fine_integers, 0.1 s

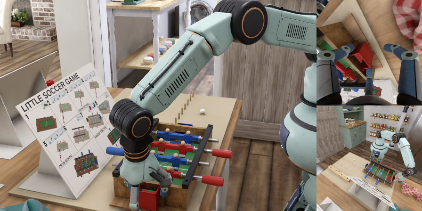R 444 415 69, -2 -24 -97, 88 46 -13, 80, tips 0 -48 146, 41 23 146, -42 24 147. Base. Camera 190 1185 661, 25 -89 -39, -97 -26 -2
44401,41514,6853,15430,25906,-3242,7983,0,-4832,14647,4075,2345,14630,-4189,2426,14654,0,0,0

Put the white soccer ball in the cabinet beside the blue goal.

44419,42097,8653,15428,25905,-3243,7971,0,-4811,14647,4028,2334,14635,-4204,2375,14650,-3,1,0
